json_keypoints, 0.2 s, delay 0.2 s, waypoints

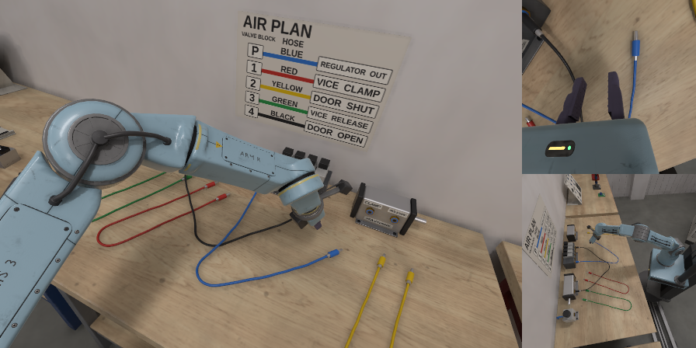R 748 53 93, 50 -7 -87, -13 -99 1, 34. Base. Camera 325 -167 571, 56 57 -60, 75 -65 8
{"arm": {"points": [688.4, 61.5, 196.5, 751.5, 80.0, 92.5, 744.5, 26.1, 92.9]}, "base": [0.0, 0.0, 0.000]}

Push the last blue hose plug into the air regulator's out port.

{"arm": {"points": [684.7, 16.7, 171.3, 749.4, 26.3, 67.1, 735.5, -26.2, 67.8]}, "base": [0.1, -0.2, 0.000]}
